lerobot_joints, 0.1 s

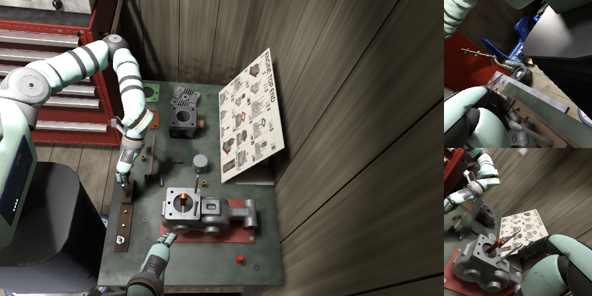R joints 65 76 -23 112 135 -82 7, 474 -184 1082, 7 20 -98, 37 91 21, 81, tips 13 -10 103, 18 89 104, 3 90 105. L joints 63 68 -55 131 120 -68 -18, 341 104 883, -1 -4 -100, 25 97 -4, 5, tips 14 -27 91, 15 -52 92, 5 -36 63. Torso joints 188. Base. Camera 512 -331 1797, 12 51 -85, 99 -2 13
{"right_j1.pos": 65.4, "right_j2.pos": 76.0, "right_j3.pos": -23.0, "right_j4.pos": 111.8, "right_j5.pos": 135.5, "right_j6.pos": -82.0, "right_j7.pos": 7.4, "right_grip.pos": 100, "right_thumb_x.pos": 12.7, "right_thumb_y.pos": -10.4, "right_thumb_z.pos": 103.3, "right_index_x.pos": 17.8, "right_index_y.pos": 89.0, "right_index_z.pos": 104.3, "right_middle_x.pos": 3.4, "right_middle_y.pos": 89.6, "right_middle_z.pos": 105.3, "left_j1.pos": 62.8, "left_j2.pos": 68.2, "left_j3.pos": -54.9, "left_j4.pos": 131.2, "left_j5.pos": 120.1, "left_j6.pos": -67.8, "left_j7.pos": -17.7, "left_grip.pos": 6, "left_thumb_x.pos": 14.1, "left_thumb_y.pos": -26.8, "left_thumb_z.pos": 90.5, "left_index_x.pos": 15.0, "left_index_y.pos": -51.6, "left_index_z.pos": 91.5, "left_middle_x.pos": 5.1, "left_middle_y.pos": -36.3, "left_middle_z.pos": 62.7, "t1.pos": 188.2, "forward.pos": 0.0, "left.pos": 0.0, "turn_left.pos": 0.0}

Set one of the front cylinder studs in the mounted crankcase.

{"right_j1.pos": 65.4, "right_j2.pos": 76.0, "right_j3.pos": -23.0, "right_j4.pos": 111.8, "right_j5.pos": 135.5, "right_j6.pos": -82.0, "right_j7.pos": 7.4, "right_grip.pos": 100, "right_thumb_x.pos": 12.6, "right_thumb_y.pos": -10.3, "right_thumb_z.pos": 103.3, "right_index_x.pos": 17.8, "right_index_y.pos": 89.0, "right_index_z.pos": 104.3, "right_middle_x.pos": 3.4, "right_middle_y.pos": 89.6, "right_middle_z.pos": 105.3, "left_j1.pos": 62.8, "left_j2.pos": 68.2, "left_j3.pos": -54.9, "left_j4.pos": 131.2, "left_j5.pos": 120.1, "left_j6.pos": -67.8, "left_j7.pos": -17.7, "left_grip.pos": 2, "left_thumb_x.pos": 14.1, "left_thumb_y.pos": -28.1, "left_thumb_z.pos": 90.5, "left_index_x.pos": 15.5, "left_index_y.pos": -46.6, "left_index_z.pos": 91.5, "left_middle_x.pos": 5.0, "left_middle_y.pos": -36.3, "left_middle_z.pos": 62.0, "t1.pos": 188.2, "forward.pos": 0.0, "left.pos": -0.1, "turn_left.pos": 0.0}
